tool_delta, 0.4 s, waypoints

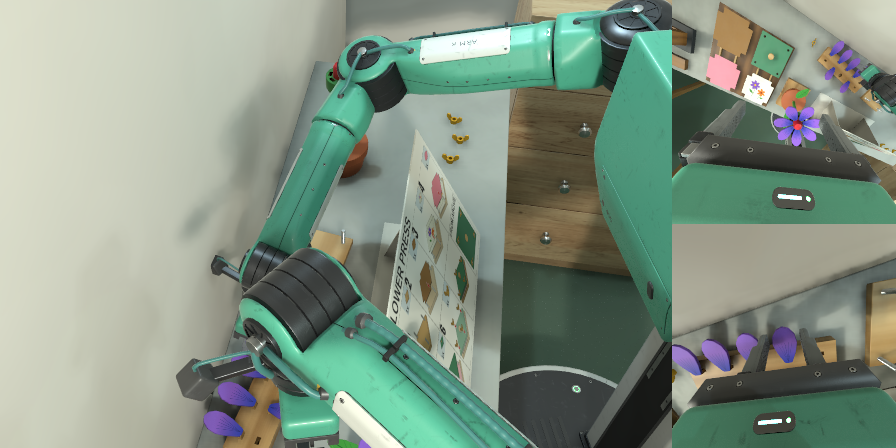R -135 1090 657, -19 98 7, 32 0 95, 45. L -25 680 309, 0 100 0, -13 0 99, 110. Base. Camera 1143, 0 77 64, 100 0 0

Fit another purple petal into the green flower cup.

R499500506500500500500 L500500500 B500500500
